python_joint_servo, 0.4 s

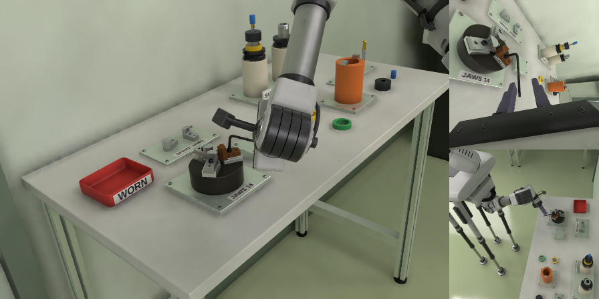R joints 4 124 -113 140 -107 108 80, 586 173 115, 79 -39 -47, 33 -38 87, 32. Torso joints 596. Base. Camera -34 590 503, 77 -42 -48, -51 -86 -8
arm.servo_j([0.064, 2.164, -1.971, 2.450, -1.873, 1.883, 1.388])
arm.gripper.move(0.032)
torso.move(0.596)
base.move(0.000, 0.000, 0.000)

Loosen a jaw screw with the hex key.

arm.servo_j([0.300, 2.041, -1.654, 2.396, -1.759, 1.819, 1.432])
arm.gripper.move(0.000)
